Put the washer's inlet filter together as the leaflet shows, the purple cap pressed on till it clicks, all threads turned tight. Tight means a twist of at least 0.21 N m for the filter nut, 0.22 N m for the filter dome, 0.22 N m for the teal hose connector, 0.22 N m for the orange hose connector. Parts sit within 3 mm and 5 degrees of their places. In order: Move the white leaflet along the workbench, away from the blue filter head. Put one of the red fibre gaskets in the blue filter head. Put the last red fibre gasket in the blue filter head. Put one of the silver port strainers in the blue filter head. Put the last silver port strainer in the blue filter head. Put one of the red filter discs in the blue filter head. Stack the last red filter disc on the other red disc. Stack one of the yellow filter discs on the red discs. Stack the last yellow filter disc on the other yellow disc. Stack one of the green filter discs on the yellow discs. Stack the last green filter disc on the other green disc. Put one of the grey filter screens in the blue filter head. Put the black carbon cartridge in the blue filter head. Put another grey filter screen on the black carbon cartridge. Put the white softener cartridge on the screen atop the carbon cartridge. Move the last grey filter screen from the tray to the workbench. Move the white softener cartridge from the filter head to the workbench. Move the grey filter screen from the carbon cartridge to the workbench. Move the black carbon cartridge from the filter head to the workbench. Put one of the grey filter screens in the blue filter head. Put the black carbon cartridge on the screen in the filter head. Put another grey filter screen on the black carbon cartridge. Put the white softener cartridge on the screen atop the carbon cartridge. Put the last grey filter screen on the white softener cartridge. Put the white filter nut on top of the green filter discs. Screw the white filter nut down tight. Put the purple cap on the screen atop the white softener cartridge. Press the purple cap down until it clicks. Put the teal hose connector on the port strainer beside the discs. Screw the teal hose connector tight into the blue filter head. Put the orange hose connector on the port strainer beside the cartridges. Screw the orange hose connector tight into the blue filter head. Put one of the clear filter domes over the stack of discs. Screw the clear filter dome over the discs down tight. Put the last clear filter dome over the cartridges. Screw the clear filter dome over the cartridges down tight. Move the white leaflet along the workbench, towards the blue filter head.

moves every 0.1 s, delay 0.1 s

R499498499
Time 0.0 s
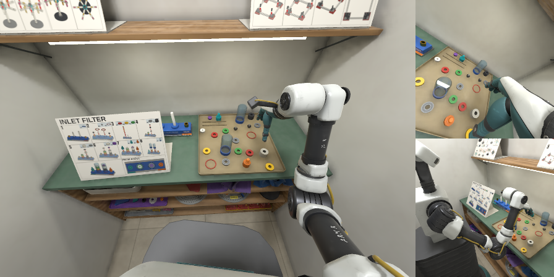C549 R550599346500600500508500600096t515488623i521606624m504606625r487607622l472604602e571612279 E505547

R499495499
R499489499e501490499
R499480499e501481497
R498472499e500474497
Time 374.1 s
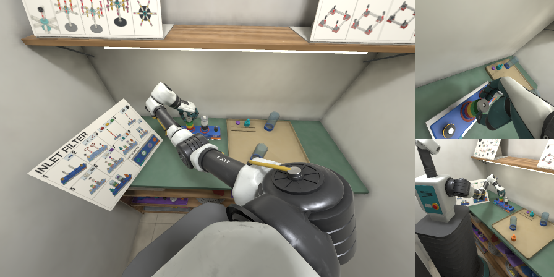C551 R471636393500600500583500555034t514522624i524571625m506571625r490541559l478541553e490605308 E462550

R501498498500444500500r500500504l500500503
R501498499500441500500r500501503l500500502
R500498499501441500500r500500502
R499498499501440500500r500500502l500500501
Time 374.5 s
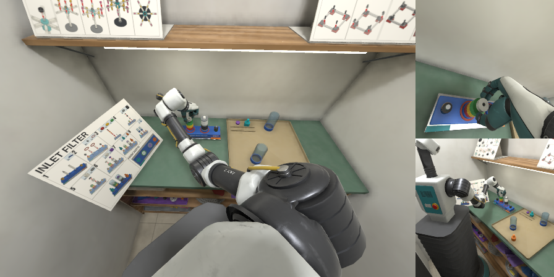C551 R471637393500600499532501595034t515522624i524571625m507572625r490541564l478540557e499616303 E462550

R499498499500440501500l500500501
R500498499500440501500r500500501
R500498498500440501500
R500497498500440501500
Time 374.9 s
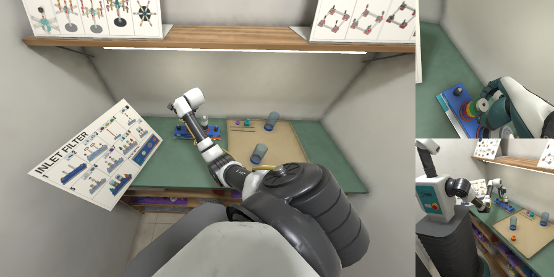C551 R471637393501600500453500588034t515522624i524571625m507572625r490541566l478540558e515620307 E462550

R500497499499440501500l501499501
R500497499499442501500
R500497499499445501500
R499497499499452501500
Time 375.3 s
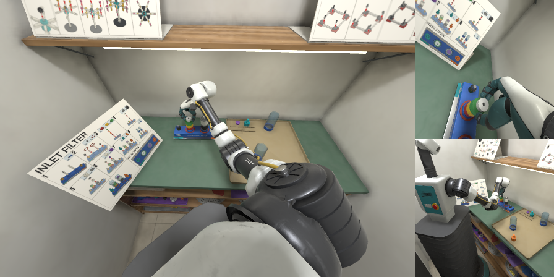C551 R470637393501600501404501528034t515522624i524571625m507572625r490541566l479539559e523611318 E462550

R499496499499458501500
R499497498499463500500
R500497497500476500500
hold
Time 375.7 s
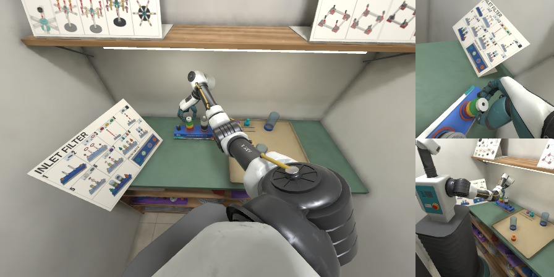C551 R470637393500600500405500469034t515522624i524571625m507572625r490541566l479539560e514595328 E462550

R501498497500498500500
hold
hold
hold
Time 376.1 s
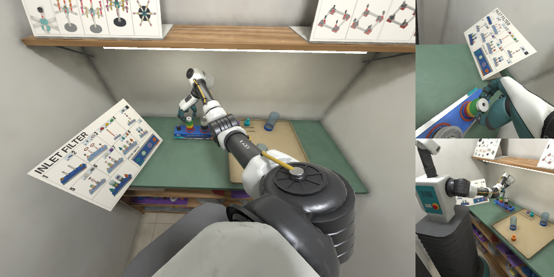C551 R470637393500600500408500460034t515522624i524571625m507572625r490541566l479539560e512592329 E462550

Rt500505500i500495500m500496500
hold
Rt500505500i500495500m500496500
Rt500504500i500495500m500496500
Rt500499500i500495500m500496500
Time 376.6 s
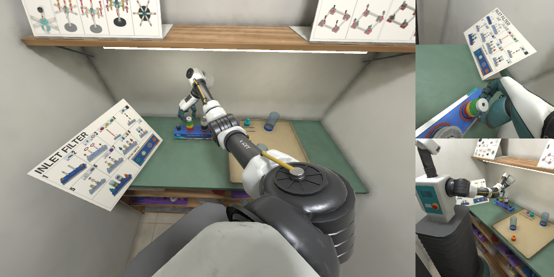C551 R470637393500600500408500461026t515526624i524566625m507567625r490541566l479539560e512592329 E462550

Ri499500500m500496501
Rt501504499i499498499m499500500
Rt501511498i499496499m500499499r500500498l500500498
Rt501512497m500498498r500500497
Rt501510498i499495499l501500497
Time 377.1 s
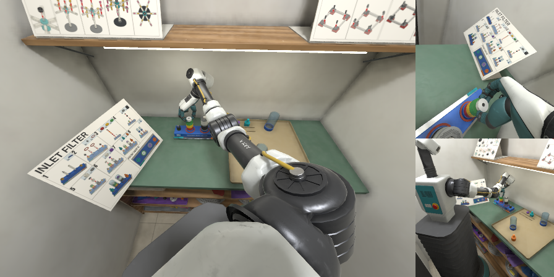C551 R471637393500600500408500461023t515527624i524566626m506565625r490541565l479539558e512592329 E462550

R500498499501508500500i499493498m500496499r500500497
R500498499501521500500r500500497l501501497
R500498498500532500500m500497499
R500498498500538500500t501511497r500500497l500500498
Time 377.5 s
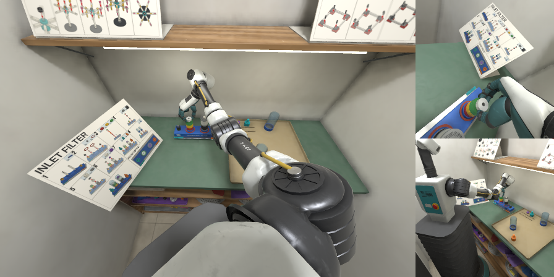C551 R471637393500600500404500472022t515528624i524565626m506564625r490540562l479539556e515597327 E462550

R500498498500546500500t502509498l500500498
R500498498500554500500r499500497l500500498
R499498498500559500500l500501498
R499498498500561500500t503510497i499493498m500496498r500501498
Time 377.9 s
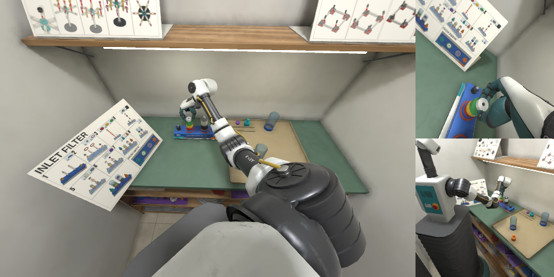C551 R471637393500600500408500540022t514528624i524565626m506565625r490540558l479540553e523614315 E462550

R499498498500561500500t503512497i499492498l500501499
R499498499500561500500r500501499l500501499
R499498499500561499500m499496499r499501499
R499498499500561498500
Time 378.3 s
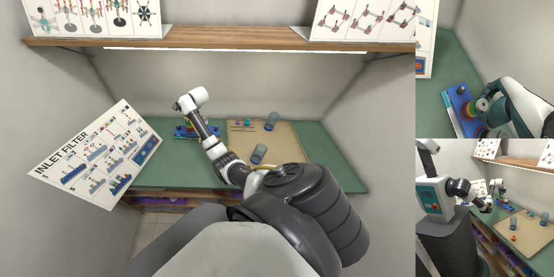C551 R471637393499600499458500591022t514528624i524565625m507564624r490541557l478541551e515620306 E462550

R499498499500562498500t504513497r500502499
R499498499500562499500
R499498499500561499500
R499498499500560499500
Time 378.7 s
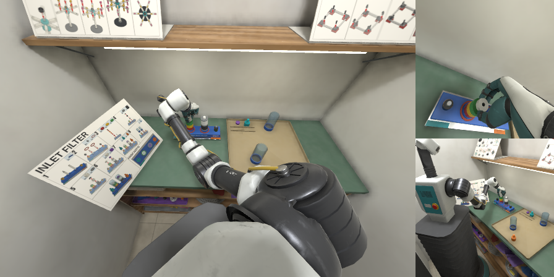C551 R471637393499600500538501592021t514528624i524564625m506564624r490543556l478541551e498615304 E462550

R499498499500553498500
R499498499499545499500
R499497499499539499500
R500497499499525500500
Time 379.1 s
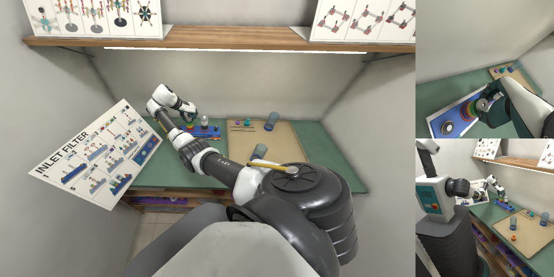C551 R471637393499600501592500538021t512528624i524564625m506564625r490543556l478541551e485596314 E462550

R500497499499511500500
hold
Rt507513497
hold
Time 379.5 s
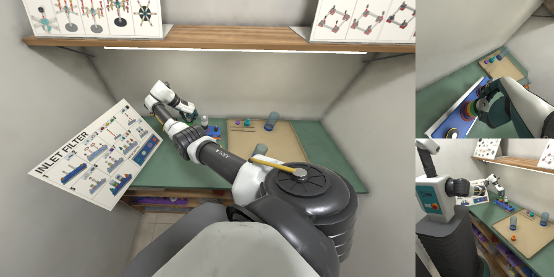C551 R471637393500600500597500523021t512528624i524564625m506564625r490543556l478541551e484592316 E462550

Rt503507499i499496499m500498499
R500497499500498500500t499500500i500499500m500500501
R500498499500496500500t499498500i500502500m500502500
R500498498499494500500t500496500i500504500m500504500
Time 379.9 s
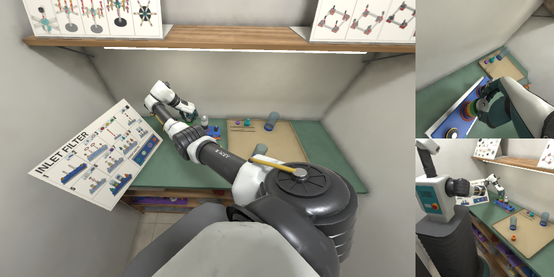C551 R471637393500600501597500524023t512527624i524565626m505565625r490543556l478541551e484592316 E462550

R499499498499486500500t501495500i500507500m500506500r500499502l500499501
R499499498499472500500t502496500i500505500m500506500r500496503l501497503
R500499498500460500500t502498500m501503500r500499505l501498505
R501498498500451500500t502500500r500499503
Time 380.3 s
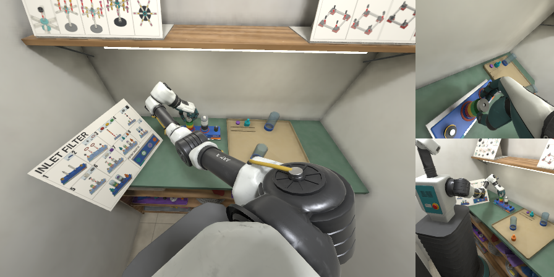C551 R471637393499600500587501549035t513522624i524571626m506571625r490540558l479539553e489603309 E462550

R501498498500446500500r500501505
R501498498501442500500l500500502
R500498499501441500500
R500498499501440500500r500500502l500500502
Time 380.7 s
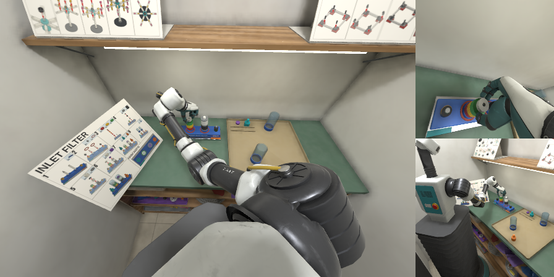C551 R471637393500600499532501595035t515522624i524572626m506572625r490541564l479539557e501617303 E462550

R499498499500440500500l500500502
R500498498500440500500
R500498499500440501500r500499501l500500501
R500497499500440501500
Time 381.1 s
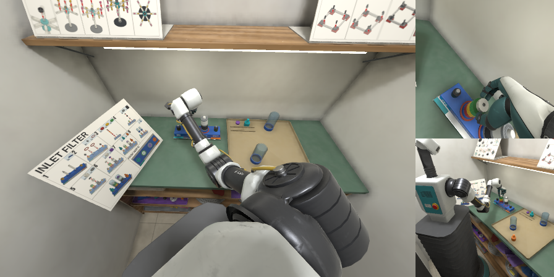C551 R471637393501600500453501588035t515522624i524572626m506572625r490541565l478539559e517619308 E462550

R500497499499440501500
R500497499499441501500
R500498499499443501500
R499497498499448501500
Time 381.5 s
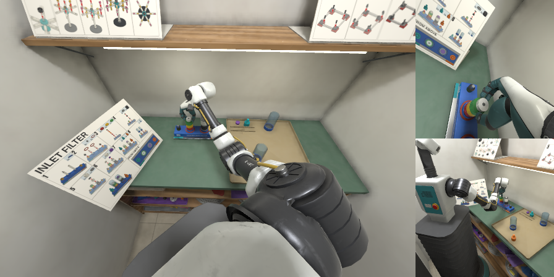C551 R470637393501600501404501528035t515522624i524572626m506572625r490540566l478539559e522609320 E462550

R500497498499455501500
R500497498499461501500
R500497498500470501500
R500496498500484500500
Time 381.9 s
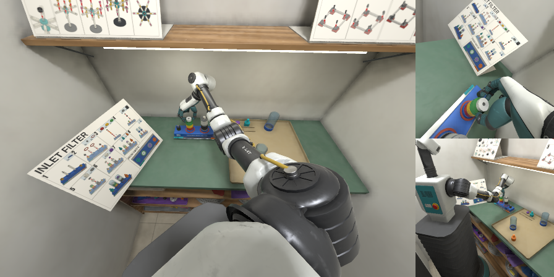C551 R471637393500600500403500474035t515522624i524572626m506572625r490540566l478539559e516598327 E462550

hold
hold
R500498498500500500500
hold
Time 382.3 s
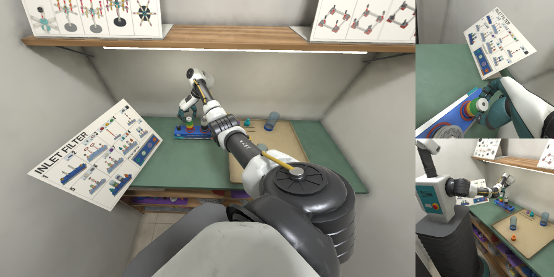C551 R471637393500600500408500461035t515522624i524572626m506572625r490540566l478539559e512592329 E462550

R499498498
Rt500505500i500494500m500496500
hold
Rt500505500i499494500m500495500
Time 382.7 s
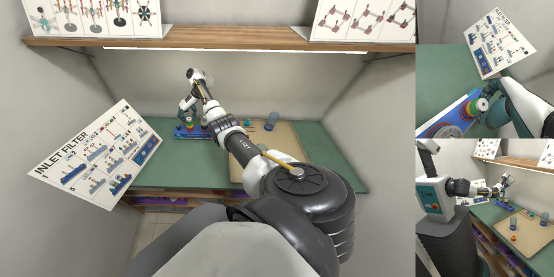C551 R470637393500600500408500461033t515523624i524570626m506571625r490540566l478539559e512592329 E462550

Rt500504500i499494500m500495500
Rt500499500i500499499
Rt500499500i500499499m500498500
Rt501506499i499495499
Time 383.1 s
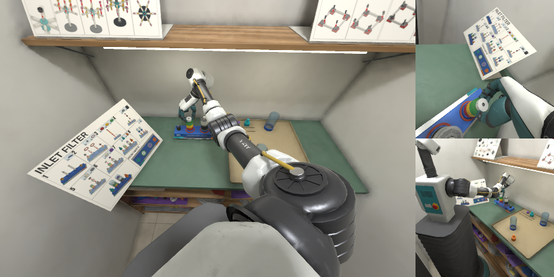C551 R470637393500600500408500461025t515526625i524566626m506565625r490540566l478539559e512592330 E462550

Rt501511498i499492499m500497499r500500497l501501498
R501498498500502500500m500496498
R501498498501514500500t501510498i499492498r500500497l501501497
R500499498501527500500r500500497
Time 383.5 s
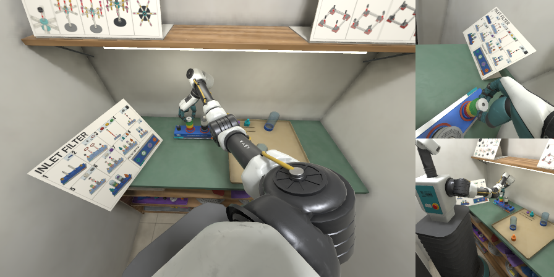C551 R470637393500600500407500463023t514527625i524565626m507565625r490540563l479540557e513592329 E462550

R501498498500535500500t502511497i499492498m500496499l500500498
R501498498500542500500t503513497i499491498m499495499r500500497l500500498
R500499499500550500500i498491497r500500497l500500498
R499499498500557500500i498490497l500501498
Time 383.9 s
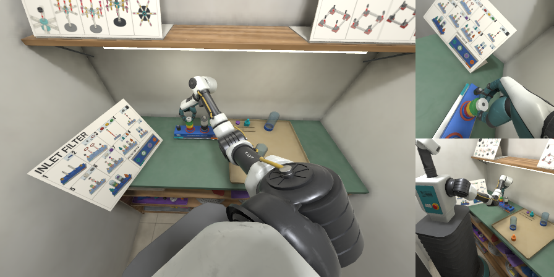C551 R471637393501600500402501521021t513528624i525565626m506564625r491540560l479540554e523609319 E462550

R499499498500561500500t504513497m500495498r499501497l500501498
R499498498501562500500l500501498
R499498498501562499500
R499498498500562499500r500501499l500501499
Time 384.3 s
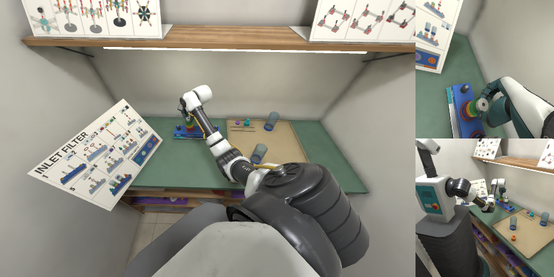C551 R470637393500600499440500580021t513528624i525564626m506563625r490541557l478541552e520618310 E462550

R499498499500562499500
R499498499500561499500
R499498499501561499500t505514496r500502499
R499498499500561499500
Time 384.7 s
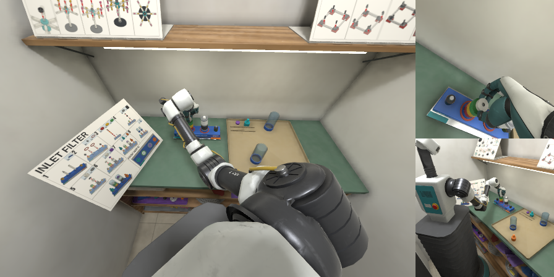C551 R471637393499600499519501598021t513528625i524564626m506563625r490542556l478542551e503618303 E462550

R499498499500561498500
R499498499500556498500
R499497499500548499500
R499497499500542500500
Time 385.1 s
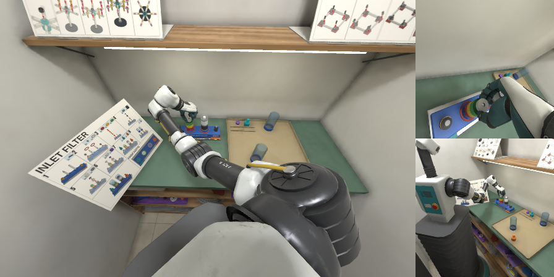C551 R471637393500600500583500556021t513528624i524564626m506563625r490543556l478542551e490606309 E462550

R499497499500532499500
R499497499500517499500t507514496m500497499
hold
hold
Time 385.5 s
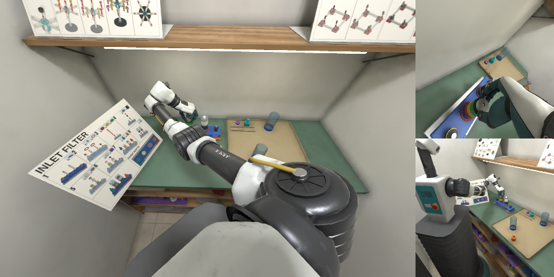C551 R471637393500600500597500524021t513528624i524564626m506564625r490543556l478542551e484592316 E462550

Rt505510498i498493498m500497499
R499497499500498500500t501504500i499497500m500499500
R499498499500495500500t499499500i500501500m500501500
R499498499500491500500t500497500i500503500m500503500
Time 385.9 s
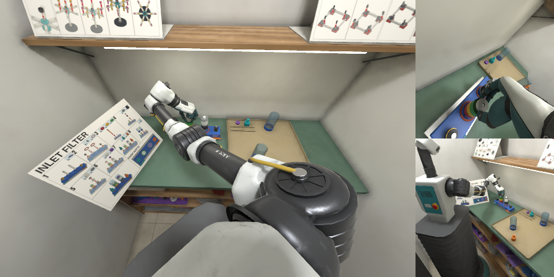C551 R471637393500600500597500526023t513527625i524565626m506564625r490543556l478542551e484593315 E462550

R499499499499478500500t500495500i500505500m500505500
R499498499499465500500t501494500i500507499m500507500r500498504l501498503
R500499498500456500500t502497500i500504499m500506500l500499503
R501498498500449500500t502500500m500503500r500498507l500499504
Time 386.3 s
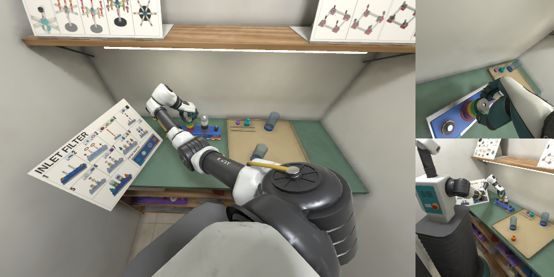C551 R471637393500600499578501562036t514521625i524572625m506572625r490541559l478541553e490605308 E462550

R501498498500444500500r500500504l500499502
R501498498501440500500m500499500r500500502l500500502
R500498499501440501500r500500502l501498503
R500498499500441501500
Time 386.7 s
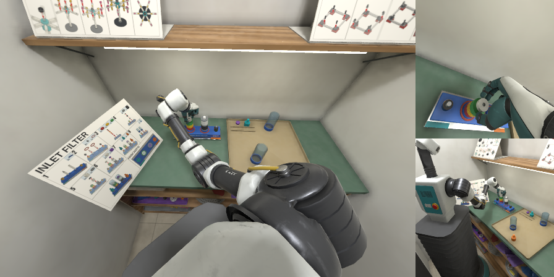C551 R471637393500600500511500599034t515522625i524572625m506572625r490541563l478540557e503618303 E462550

R499497499500441500500r500500502l501499503
R499498499500440500500r500500502
R499498499500440501500
R500497499500440501500
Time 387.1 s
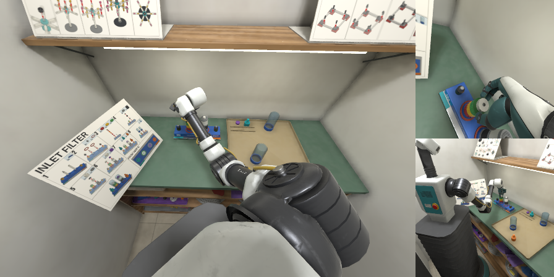C551 R470637393501600500436501577034t515522625i524572625m506572625r490541566l479539559e518618309 E462550

R500497498499441501500
R500497499499442501500
R500497499499445501500
R500497499499451501500
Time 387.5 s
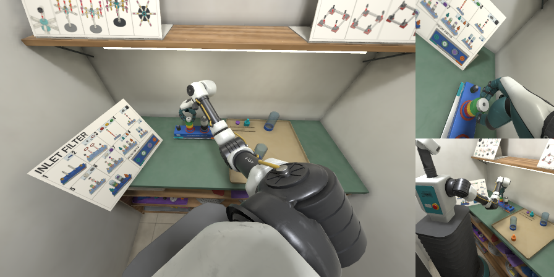C551 R470637393501600501400501510034t515522625i524572625m506572625r490541566l479539560e521607321 E462550

R500497498499458501500
R500497498499464501500
R500497498500477500500
R500497498500490500500
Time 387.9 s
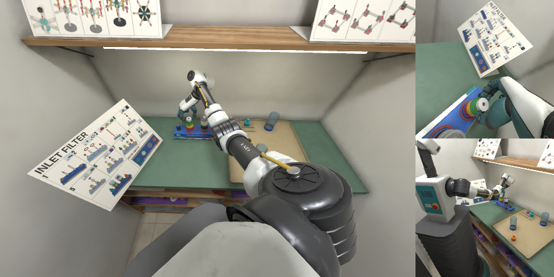C551 R471637393500600500407500462034t515522625i524572625m506572625r490541566l479539560e513593329 E462550

R500498497500498500500
hold
hold
Rt500505500i500496500m501495500
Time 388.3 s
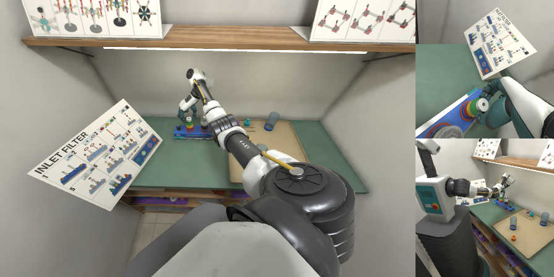C551 R470637393500600500408500460034t515522625i524572625m506572625r490541566l479539560e512592329 E462550

hold
Rt500505500i500496500m500495500
Rt500505500i500496500m500495500
Rt500500499i500496500m500495500
Rt500499500i500498500m500500499
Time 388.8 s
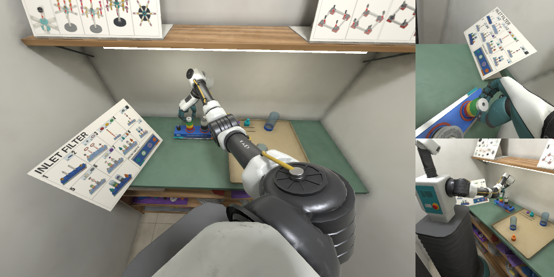C551 R470637393500600500408500461025t515526625i524566625m507565626r490541566l479539560e512592329 E462550

Rt500506499i499499500m500498499
Rt501513497i499498499m500496498r500500497l500500498
Rt501516496i499495498m499494498
Rt501514496r500500497l501500497
R500498498500508500500i499494499m500493498r500500497l501501497
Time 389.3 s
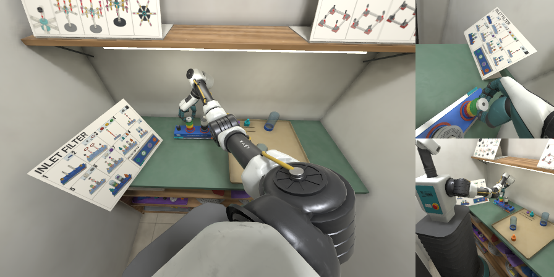C551 R470637393500600500408500461022t515529624i524566625m506565625r490541563l479539557e512592329 E462550

R500498498500521500500m500494498
R500498498500532500500r500500497l500500498
R500498498500538500500r500500497l500500498
R500498498500547500500
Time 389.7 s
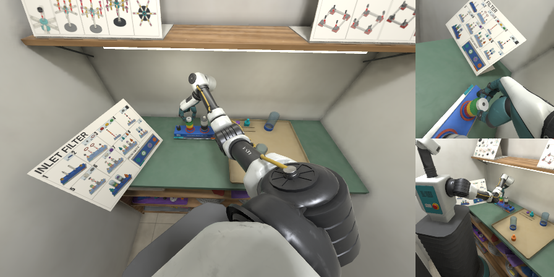C551 R471637393500600500400500496022t514529624i524566625m506565625r490541560l479540554e520604324 E462550

R499498498500554500500t503513497i499494498r500501497l500501498
R499498498501559500500
R499498498500560500500
R499498499500562499500r499501499l500501499
